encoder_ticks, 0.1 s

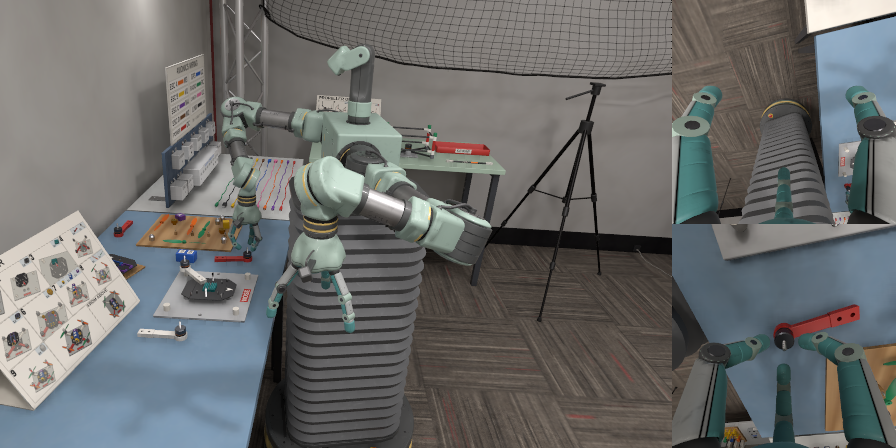R joints 95 32 -130 132 -133 70 -46, 331 -157 59, 0 0 -100, 66 -75 0, 39, tips 0 -27 147, 24 14 147, -24 13 147. L joints 93 110 -71 114 -138 143 -43, 204 579 304, 0 0 -100, 99 15 0, 142, tips 0 82 147, 71 -41 147, -71 -41 147. Torso joints 411. Base. Camera 321 1330 810, -17 -90 -41, -98 16 6
3133,2413,565,3550,533,2849,1528,39,0,-27,147,24,14,147,-24,13,147,3106,3302,1243,3341,479,3672,1563,142,0,82,147,71,-41,147,-71,-41,147,411,0,0,2048

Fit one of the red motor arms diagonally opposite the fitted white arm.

3068,2419,574,3515,484,2852,1517,39,0,-27,147,24,14,147,-24,13,147,3108,3303,1239,3342,480,3669,1566,142,0,82,147,71,-41,147,-71,-41,147,413,0,0,2048
